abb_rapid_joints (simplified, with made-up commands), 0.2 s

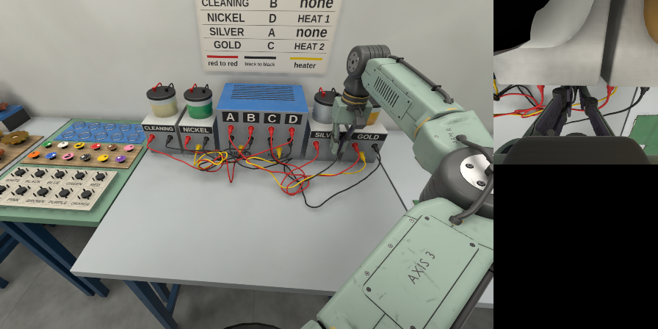R joints 56 106 -90 66 105 -95 10, 808 -236 885, 2 0 -100, 0 -100 0, 11. Torso joints 563. Base. Camera 240 5 1300, 75 5 -66, 6 -100 0
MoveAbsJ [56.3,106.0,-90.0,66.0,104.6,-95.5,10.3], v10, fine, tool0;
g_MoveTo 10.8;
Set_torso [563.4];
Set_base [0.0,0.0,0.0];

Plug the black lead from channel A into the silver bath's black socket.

MoveAbsJ [56.5,105.9,-89.8,66.3,104.5,-95.0,10.4], v10, fine, tool0;
g_MoveTo 25.8;
Set_base [-0.2,0.0,0.0];
